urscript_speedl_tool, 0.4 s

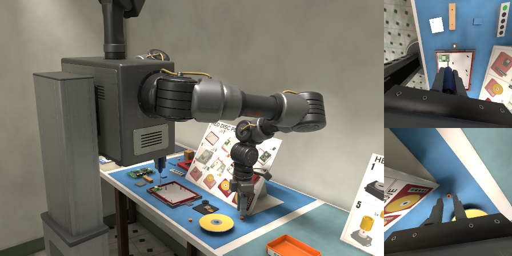R 180 585 1106, 0 100 0, 14 0 -99, 24. L -129 504 1329, 0 100 0, 92 0 40, 19. Base. Camera 622, 0 25 97, 100 -1 0

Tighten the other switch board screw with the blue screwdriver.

speedl(in_tool([0.000, 0.000, 0.000, 0.00, 0.00, 0.00]), a=5) # right
rq_move(200) # right
speedl(in_tool([0.002, -0.002, 0.012, 0.00, 0.00, 0.00]), a=5) # left
rq_move(255) # left
set_base([0.000, 0.000, 0.000])
